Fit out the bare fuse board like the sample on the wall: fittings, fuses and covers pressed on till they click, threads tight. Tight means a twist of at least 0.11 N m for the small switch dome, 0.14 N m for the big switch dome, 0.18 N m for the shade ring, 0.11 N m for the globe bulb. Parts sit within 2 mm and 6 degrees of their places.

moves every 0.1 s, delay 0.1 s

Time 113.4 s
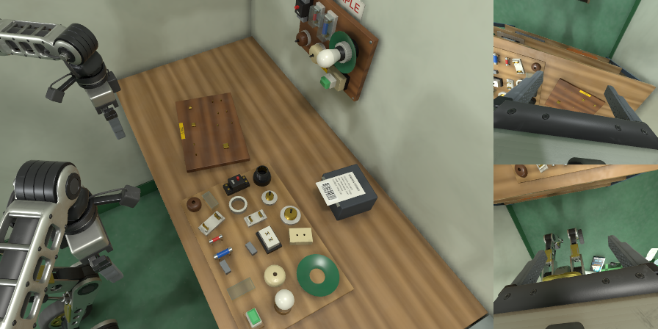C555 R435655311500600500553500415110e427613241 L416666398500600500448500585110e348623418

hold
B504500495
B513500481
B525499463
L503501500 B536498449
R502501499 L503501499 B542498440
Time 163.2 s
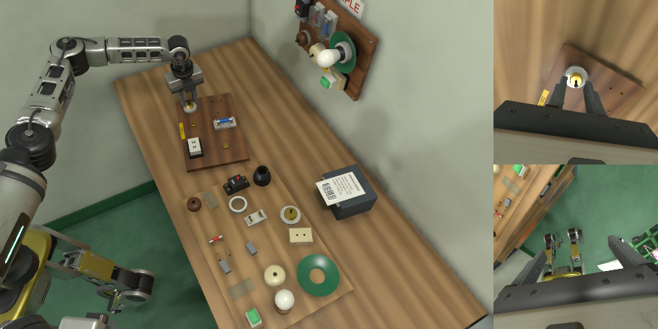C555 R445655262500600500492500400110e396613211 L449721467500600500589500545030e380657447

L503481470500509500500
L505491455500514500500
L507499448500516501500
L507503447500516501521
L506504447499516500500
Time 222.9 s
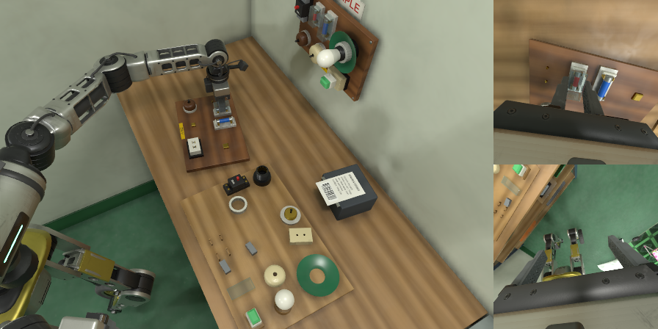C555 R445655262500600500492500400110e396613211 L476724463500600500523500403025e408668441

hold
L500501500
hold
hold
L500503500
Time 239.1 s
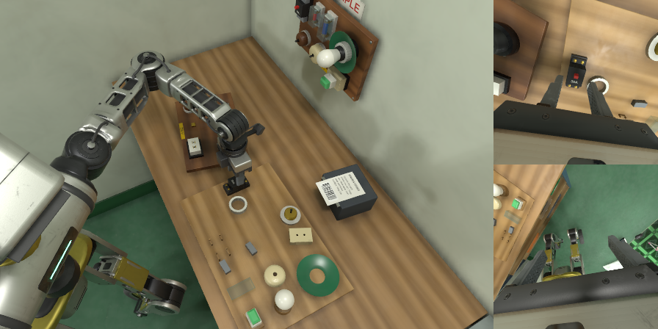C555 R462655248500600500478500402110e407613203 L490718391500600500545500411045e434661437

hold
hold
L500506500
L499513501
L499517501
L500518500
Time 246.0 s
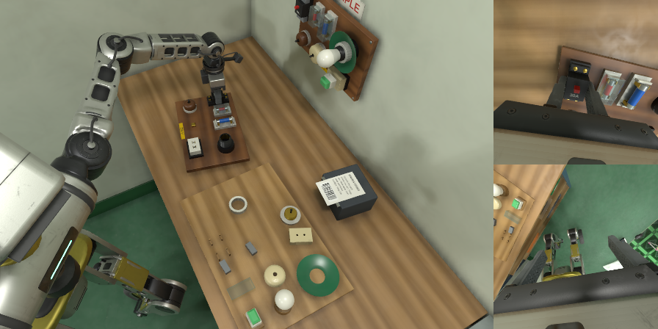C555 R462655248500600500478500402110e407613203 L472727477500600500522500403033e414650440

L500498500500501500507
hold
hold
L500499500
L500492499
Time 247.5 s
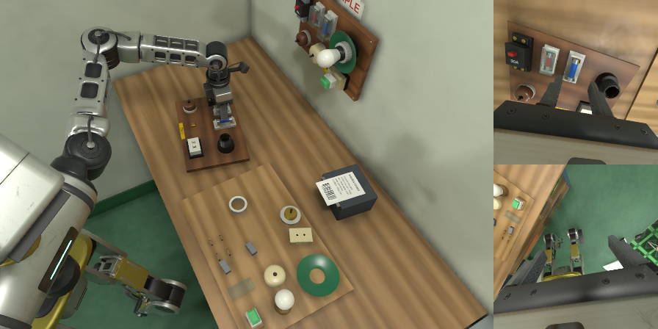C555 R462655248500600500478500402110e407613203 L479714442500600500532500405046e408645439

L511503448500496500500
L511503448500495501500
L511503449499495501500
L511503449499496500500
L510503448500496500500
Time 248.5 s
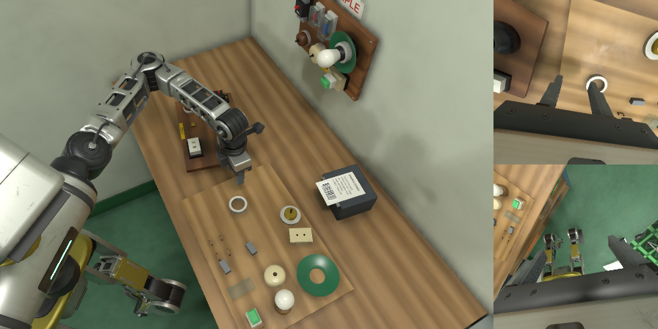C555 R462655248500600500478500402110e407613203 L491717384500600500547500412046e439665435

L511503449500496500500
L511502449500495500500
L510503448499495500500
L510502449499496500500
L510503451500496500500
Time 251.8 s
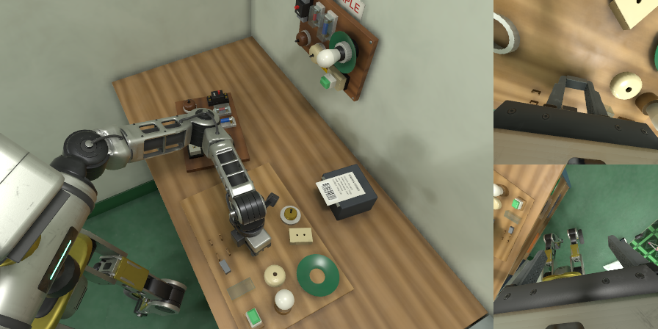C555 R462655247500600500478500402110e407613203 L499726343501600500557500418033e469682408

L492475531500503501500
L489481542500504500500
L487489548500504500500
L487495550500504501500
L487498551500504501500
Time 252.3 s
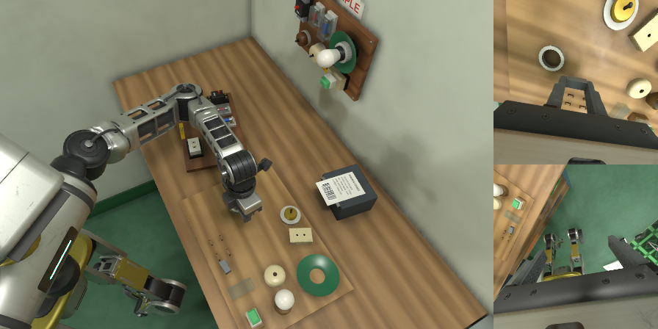C555 R462655248500600500478500402110e407613203 L494717366500600500552500414033e454673425

L486498551500504500500
L486497550500504500500
L486498550500504500500
L487498550500504500500
L487498551501504500500
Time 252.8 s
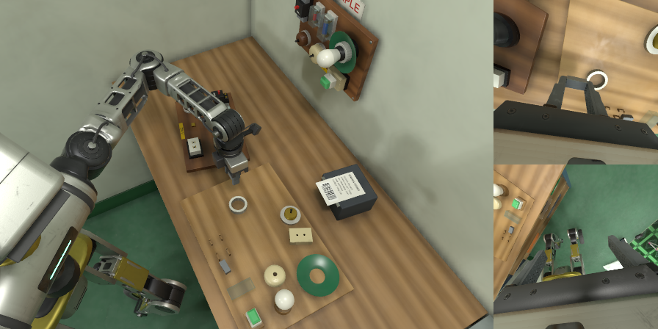C555 R462655248500600500478500402110e407613203 L486716394500600499545500410033e429657438

L487498551501504500500e462477505
L486498550500504500500
L486497550500505500500
L487498551501505500500
L487498551501504500500
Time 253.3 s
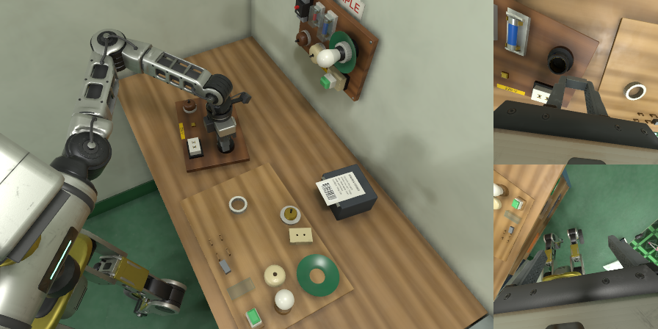C555 R462655247500600500478500402110e407613203 L479714422500600500537500407033e410646439

L486498550500504500500
L486498550500504500500e484497498
L487498551501504500500
L487498550501505500500
L486497550500505500500
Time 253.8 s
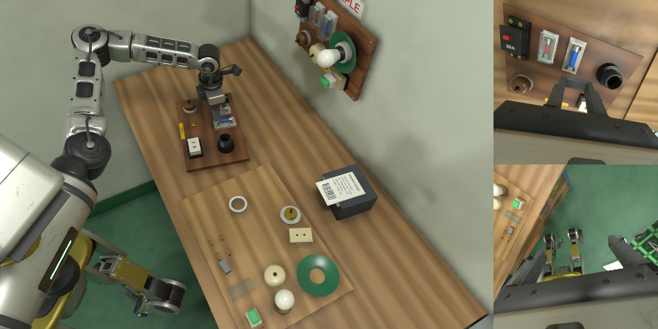C555 R462655248500600500478500402110e407613203 L471713450500600500529500404033e402643438

L487498550500504500500
L487500548501504500500
L490506539501504500500
L492511529
L496514517501501500500
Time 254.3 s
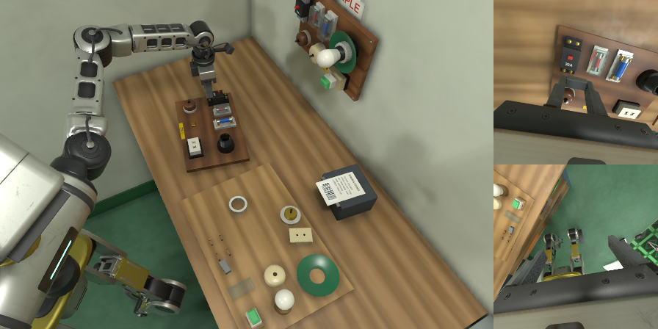C555 R462655248500600500478500402110e407613203 L465715473500600500523500403033e404644439

L499514507
L500509501
L500503500
hold
hold
L499504499500501500500
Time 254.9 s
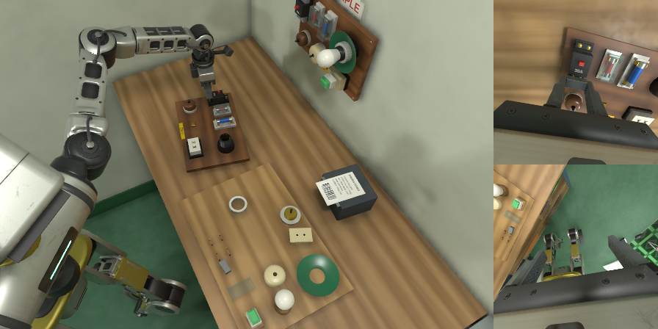C555 R462655247500600500478500402110e407613203 L465719475500600501523500403033e405645439

L498507499e499504501
L499509499
L500509499
L501507500
L500505500
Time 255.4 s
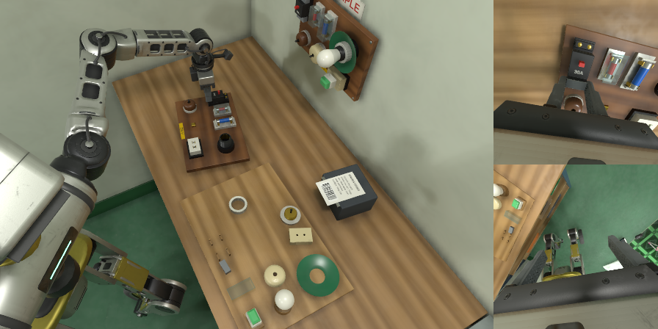C555 R462655248500600500478500402110e407613203 L464723475500600501522500402033e405647439

L500505500
L500505500
L500505500
L500506500
L500506500
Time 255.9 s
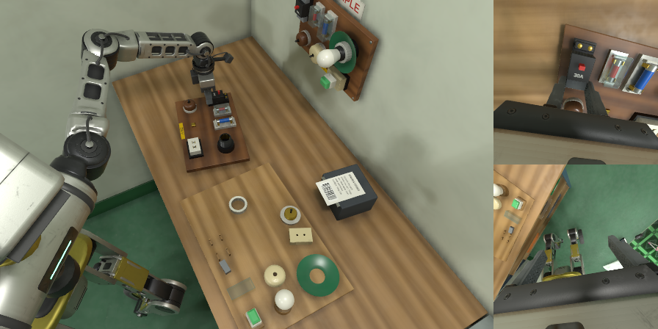C555 R462655248500600500478500402110e407613203 L464726475500600501522500402033e406647439

L500507500
L500510500
L500512500
L500512500
hold
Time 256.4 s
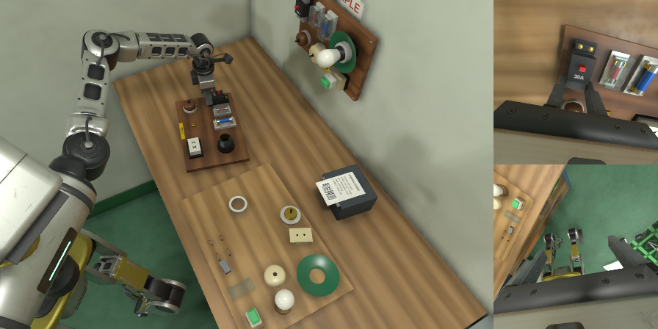C555 R462655247500600500478500402110e407613203 L464726475501600501522501402033e406647440

hold
L500507500
L500503500
L500501500
L500499500
L500498500
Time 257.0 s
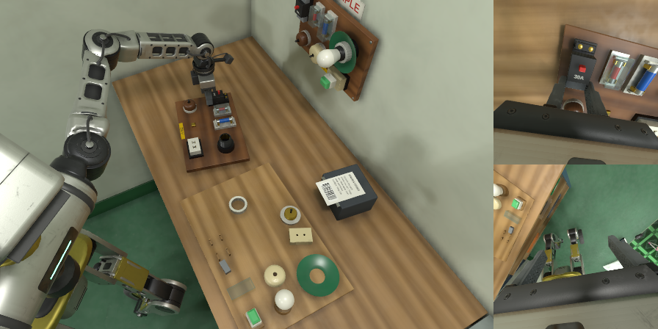C555 R462655248500600500478500402110e407613203 L464726475500600500522500402033e406647439

hold
L500498500500500500500
hold
L500498500500500500510
L500498500500500500507
L499498500
L499492500
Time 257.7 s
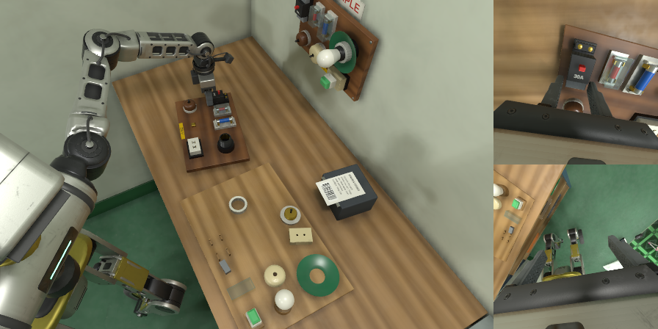C555 R462655247500600500478500402110e407613203 L464726475500600500522500402040e406647439

L500483498
L501475492
L503474483500499500500e490494498
L505482468500498500500e487494497
L508492453500497500500e489493497
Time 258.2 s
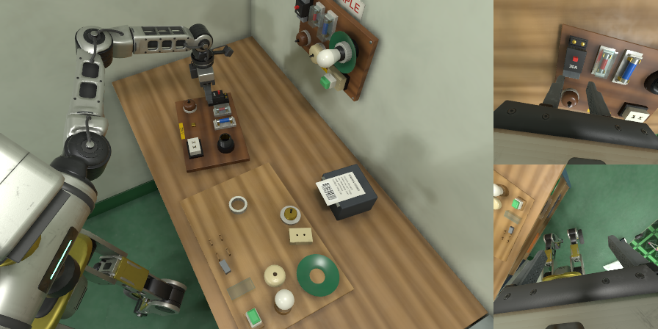C555 R462655247500600500478500402110e407613203 L465715469500600500523500403040e401644438

L508499447500496500500
L508502446499496500500
L508503446499497500500
L509503446499497500500
L509503446499496500500e510504502
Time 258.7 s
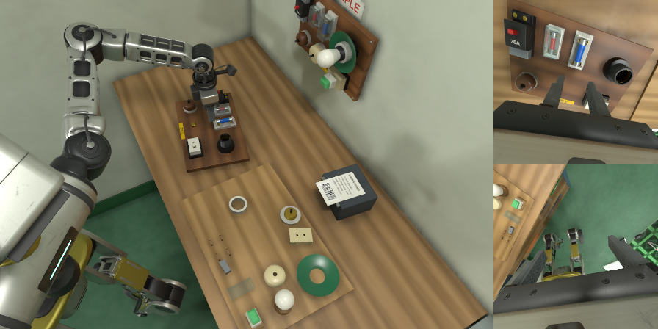C555 R462655248500600500478500402110e407613203 L469714440500600501529501404040e400641437

L509503445499496500500e513509504
L508503446499496500500
L508503446500496500500
L508503446500497501500
L509503446499497500500
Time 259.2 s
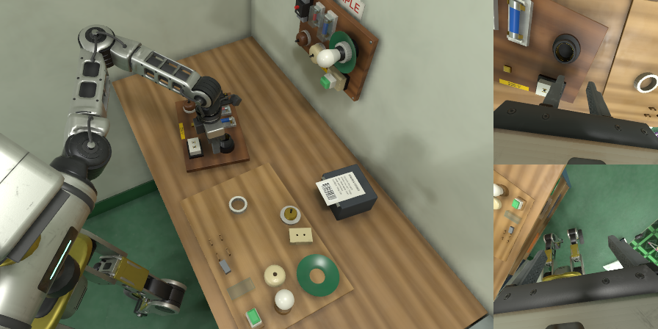C555 R462655248500600500478500402110e407613203 L474716410500600501536501407040e412646439

L509503446499496500500
L508503446500496500500
L508503446500496500500
L508502446499496500500
L508502446499496500500
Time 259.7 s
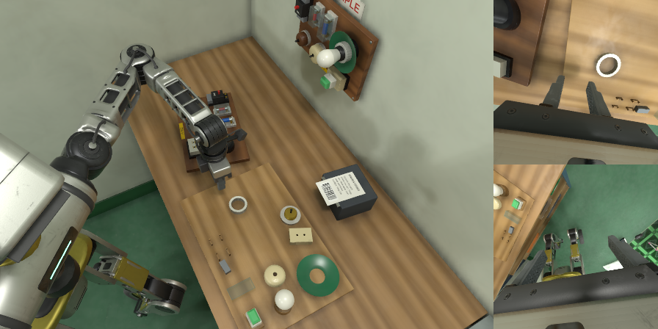C555 R462655248500600500478500402110e407613203 L478718380500600501542500409040e437663436

L508503446500496500500
L509503446500497500500e551528464
L509503446500497500500
L508503447500496500500
L507503449499496500500e536512456
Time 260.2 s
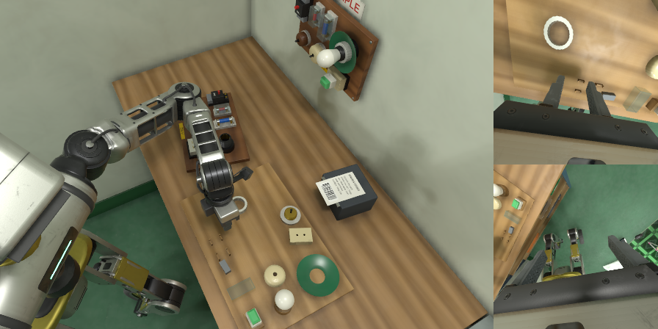C555 R462655248500600500478500402110e407613203 L483719350500600501549501413040e464679415

L506503456499497500500e529501462
L505503464e521500469
L503508478500499500500
L502512490
L501508497
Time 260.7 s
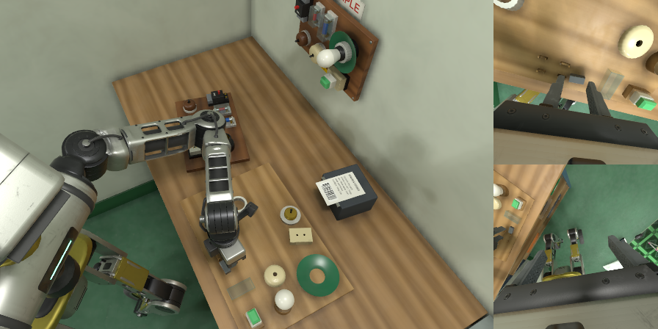C555 R462655247500600500478500402110e407613203 L486722331500600501552501415040e474681400

L500502499
L500500500
hold
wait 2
L500505501500499500500
L501510501500498500500
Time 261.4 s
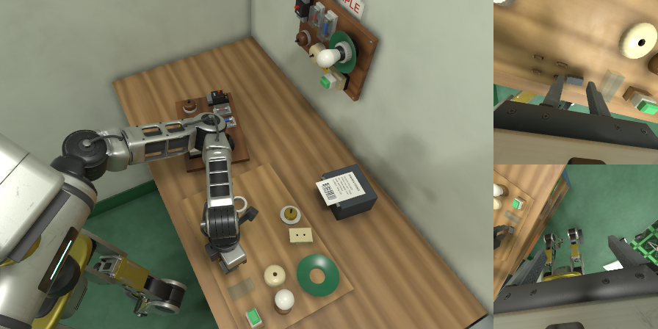C555 R462655247500600500478500402110e407613203 L486724331500600500552500415040e473682401

L501513501500498500500
L500515500
L500513500
L500510500
L500507500
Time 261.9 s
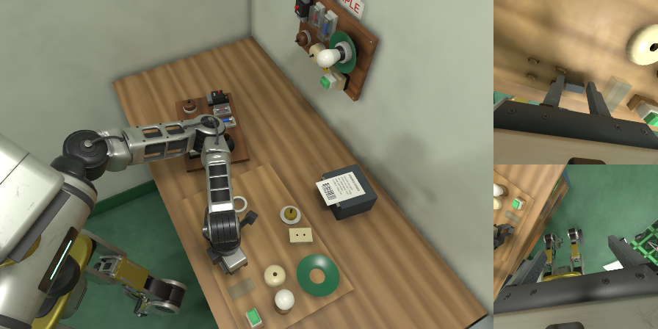C555 R462655247500600500478500402110e407613203 L486731331500600500554500416040e472684401

L500504499
hold
L501500498
L502500496
L503500496
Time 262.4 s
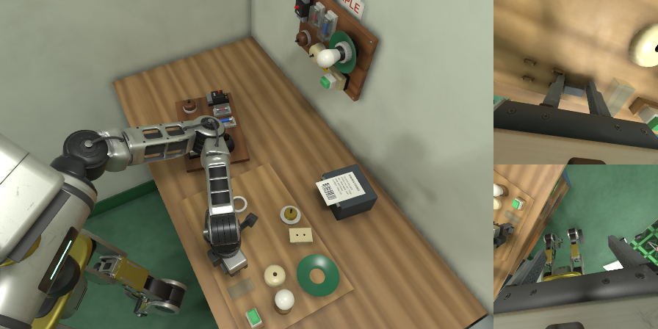C555 R462655248500600500478500402110e407613203 L486732331500600500554500416040e472685401

L503500496
L502500497
L500500497
L498500498
L496500499
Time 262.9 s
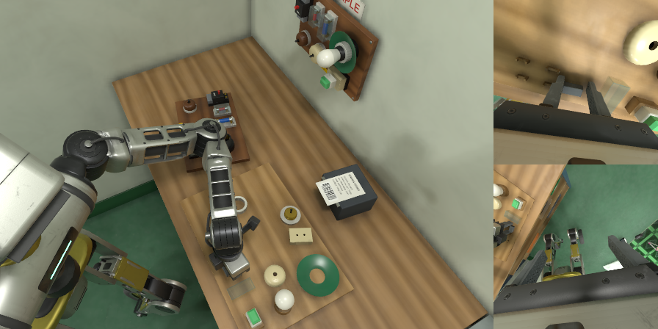C555 R462655248500600500478500402110e407613203 L487732329500600500554500416040e473685399

L495500499
L497500499
hold
hold
L500500500500500500460
hold
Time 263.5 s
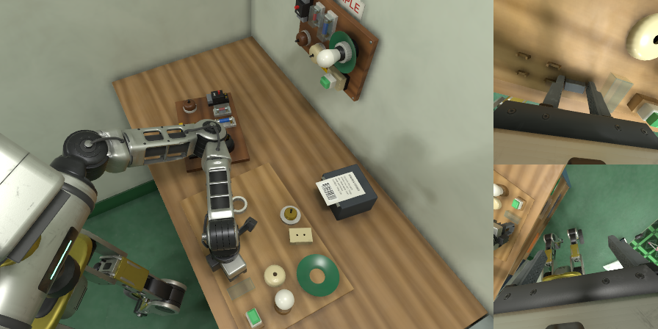C555 R462655248500600500478500402110e407613203 L486732328500600500554500416040e473686398

hold
hold
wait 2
L500492501
L500483503
L500476511
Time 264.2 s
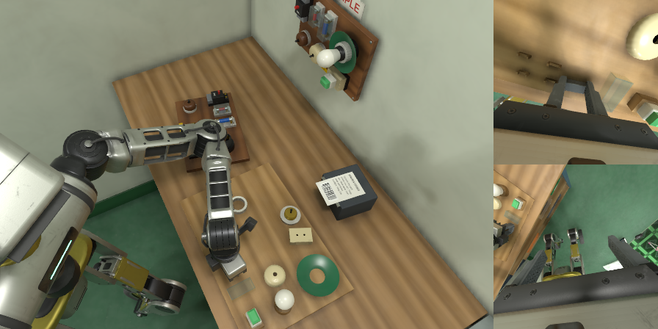C555 R462655247500600500478500402110e407613203 L486730328500600500554500416033e473684399

L499474520500501500500
L498478534500503500500
L498485545500504501500
L498491550500503501500
L498496552500503500500
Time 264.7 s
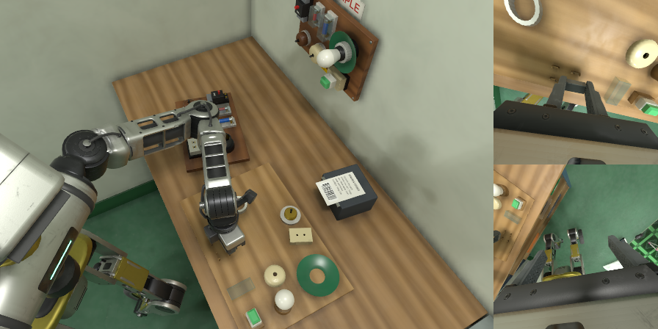C555 R462655248500600500478500402110e407613203 L485719346500600500551500414033e464676416

L498497553500504500500
L498497552500504500500
L498497552500503500500
L498498552501503500500
L498497552501503500500
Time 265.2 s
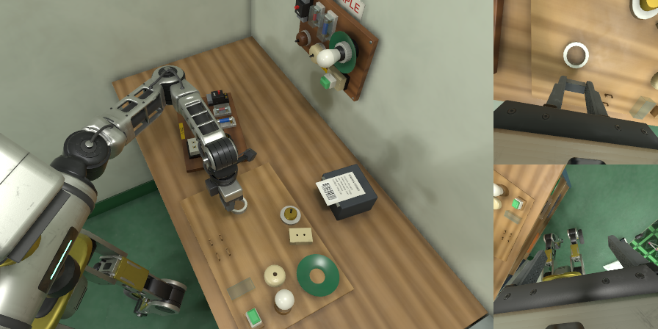C555 R462655247500600500478500402110e407613203 L484717375500600500545500411033e440664435

L498497552500503500500
L498497552500504500500
L498498553501504500500
L498497553501503500500e469485504
L497497552500503500500
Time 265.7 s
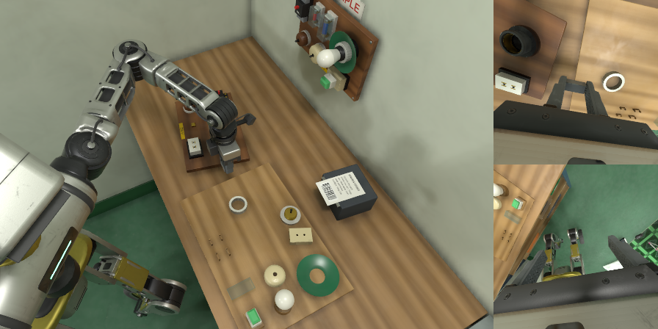C555 R462655247500600500478500402110e407613203 L483715404500600500539500408033e419652440

L498497552500504500500
L498498552501504500500
L498498552501504500500
L497497552500504500500
L498497553500503500500
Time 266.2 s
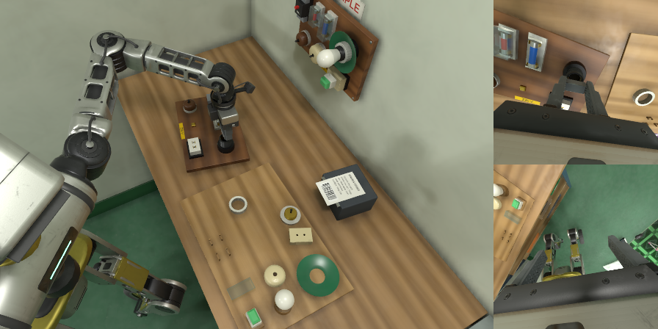C555 R462655247500600500478500402110e407613203 L482714430500600500533500406033e412648440

L498497553501503500500
L498497552501504500500
L497497552501504500500e507506501
L498498551501503500500e510510501
L499500548500503500500
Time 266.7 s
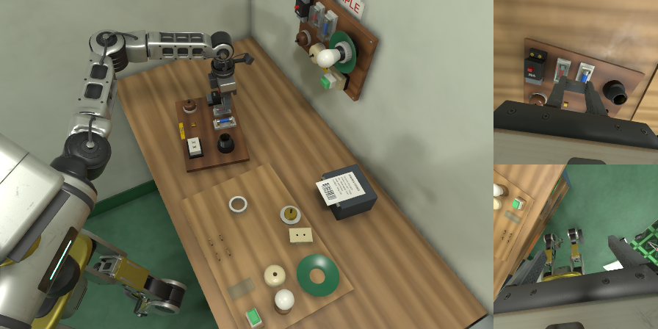C555 R462655247500600500478500402110e407613203 L480712462500600500527500404033e413650440

L499507540501503500500
L499514530501503500500
L500517517
L501516506
L500509501
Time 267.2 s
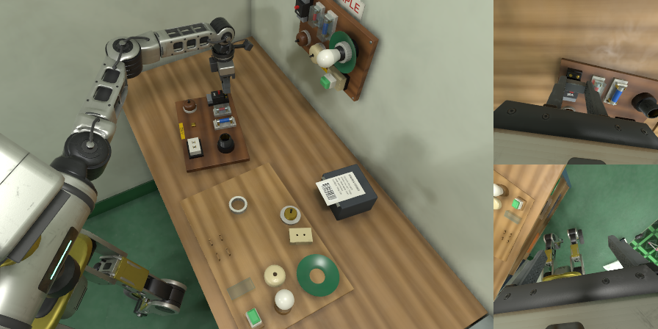C555 R462655248500600500478500402110e407613203 L480718479500600500522500403033e420654440

hold
hold
hold
L501504499
L501507499
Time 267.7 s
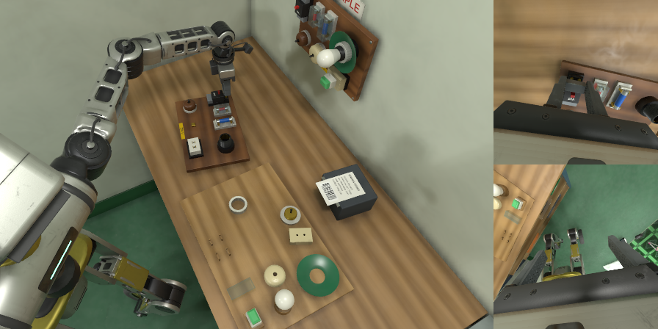C555 R462655247500600500478500402110e407613203 L480720479500600500522500403033e420654440

L501509500
L500509500
L500507500
L500504500
L500504500
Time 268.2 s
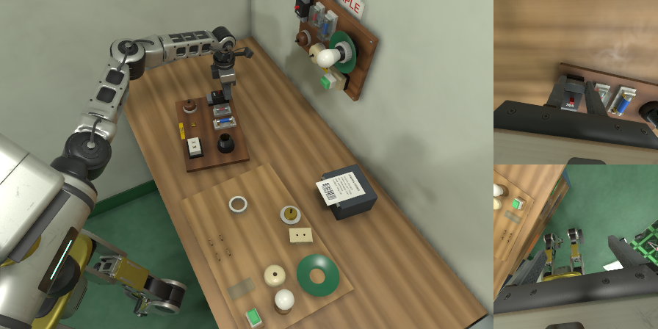C555 R462655248500600500478500402110e407613203 L480724479500600500522500403033e421654440

L500505500
L500505500
L500506500
L500506500
L500508500
